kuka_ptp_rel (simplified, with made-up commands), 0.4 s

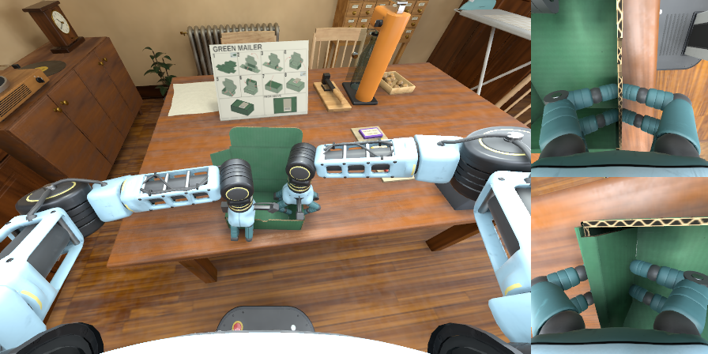R joints 89 30 -110 103 84 -72 -13, 428 -93 11, 0 -4 -100, 4 100 -4, 26, tips 19 -23 110, 19 19 109, -19 20 109, -19 -22 110. L joints 64 32 -84 115 66 -92 79, 367 59 24, 0 0 -100, -100 4 0, 0, tips 19 6 107, 19 -7 107, -19 -6 107, -19 6 107. Torso joints 625. Base. Head 0 52. Camera 128 -1 558, 62 0 -79, 0 -100 0

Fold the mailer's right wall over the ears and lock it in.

R: PTP_REL {A1 -0.16, A2 0.92, A3 -0.27, A4 0.42, A5 -0.41, A6 0.29, A7 -0.38}
R: GRIP(1.2)
R: SET_thumb({thumb_x 0.0, thumb_y 3.2, thumb_z -2.3})
R: SET_index({index_x 0.0, index_y -3.8, index_z -0.4})
R: SET_middle({middle_x 0.0, middle_y -4.3, middle_z -1.0})
R: SET_ring({ring_x 0.0, ring_y 6.1, ring_z -3.9})
